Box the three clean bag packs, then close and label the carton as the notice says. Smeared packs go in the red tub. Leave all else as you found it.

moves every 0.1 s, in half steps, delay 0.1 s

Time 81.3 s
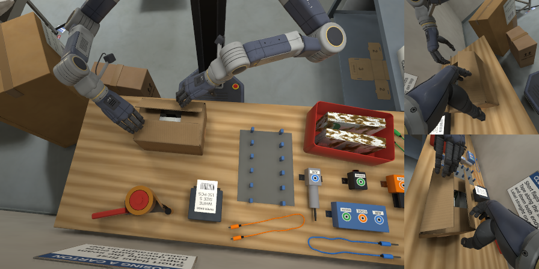C571 R427676329500600500581500441062t515509625i521586625m504587625r488587622l473589609e383654410 L485676348500600500600500509096t515512623i522395624m503387624r487394622l472397603e584643370

R477430546500506500500t500503500m500501500r500498500l500498500e478478524 L481456474500476500500m501506501
R466442569500510500500t501512499i500494500m500499500e475488548 L477478462500470500500m500503500
R462450577500510500500t500502500i500498500m500498500 L472486458500466500500
R464454576500510500500t500497500i500501500 L474488457498466501500e470474480
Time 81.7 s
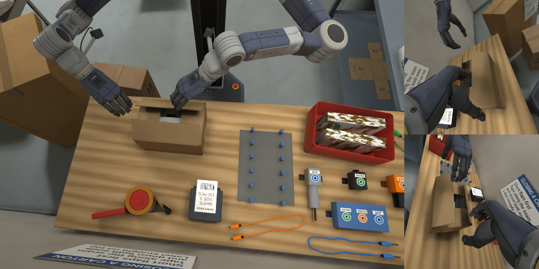C571 R420660342500600499577500436050t515517624i521580625m504583625r488583622l473585609e377648419 L480667340500600500595500531096t515512623i521395624m504393625r487393622l472396602e578635364

R468460565502510499500i500502500 L475490456498466501500
R478468551502506499500 L477490455500466500500
R486480532501504502500 L477490458500466500500
R493490517 L479492461498468501500
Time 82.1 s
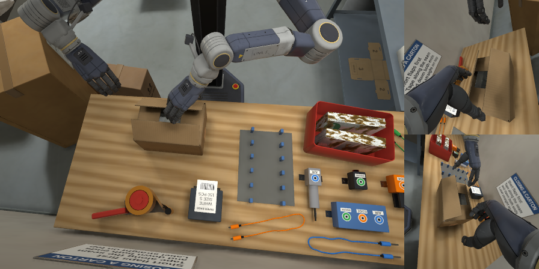C571 R415654352500600500573499432056t515512624i521582625m504582625r488583622l473585609e375648426 L475665331500600501586500552096t515512623i521395624m504393625r487393622l472396602e573631361

R499494508 L484494472498478501500
L491496484500488500500
L498496494500494500500
hold
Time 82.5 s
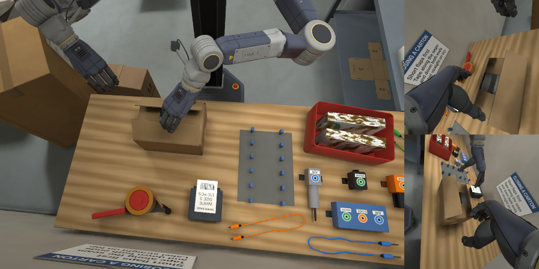C571 R414653354500600500573500431056t515512624i521582625m504582625r488583622l473585609e374647428 L471664325500600501577500564096t515512623i521395624m504393625r487393622l472396602e567629359

hold
hold
L502500503
hold
L502500503
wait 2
B501499500
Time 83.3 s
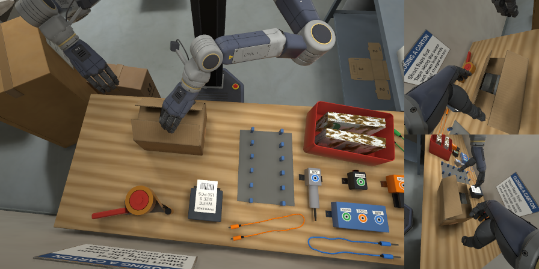C571 R414653354500600500573500431056t515512624i521582625m504582625r488583622l473585609e374647428 L471664325500600500577500564096t515512623i521395624m504393625r487393622l472396602e567629359

B507496499
B517491497
L500502497 B529486495
B538481494
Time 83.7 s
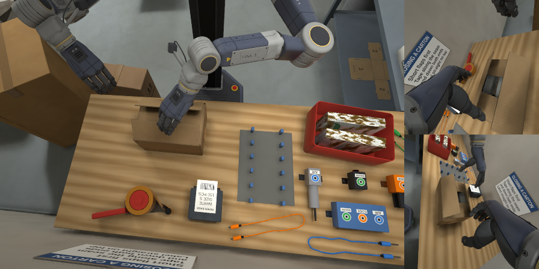C571 R411652351499600500572500431056t515512624i521582625m504582625r488583622l473585609e372647425 L468664322499600500577500564096t515512623i521395624m504393625r487393622l472396602e565629355

B545477493
B548475492
B548475492
B546476493
